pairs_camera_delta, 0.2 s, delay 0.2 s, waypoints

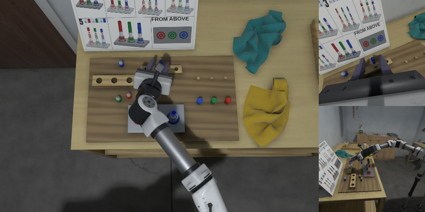R 0 -137 923, 19 -66 73, 98 20 -8, 38. Base. Camera 1001, -2 -22 -97

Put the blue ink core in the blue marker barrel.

position x=+3 y=-11 z=+17
